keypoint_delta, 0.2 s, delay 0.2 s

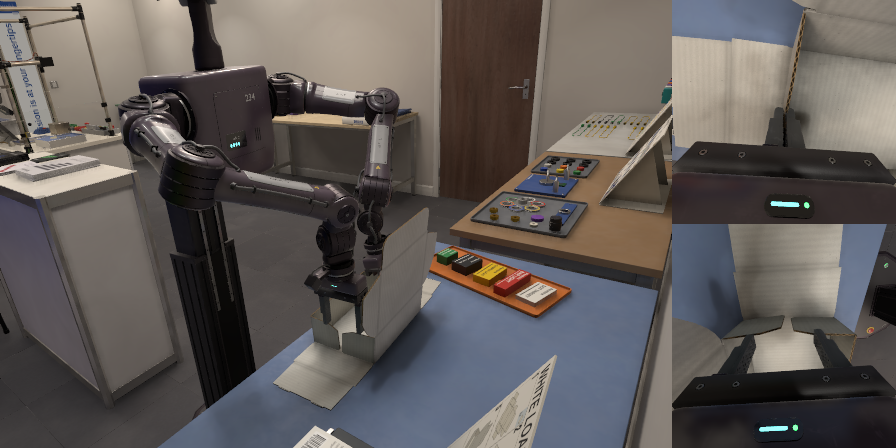R -26 589 853, 1 100 -1, -85 1 52, 76. L 101 644 1063, 21 97 -13, -53 0 -85, 2. Base. Camera 675, -3 38 93, 100 7 0

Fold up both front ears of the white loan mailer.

R503516495498504503490498508 L502502498486499479513499524 B500500500
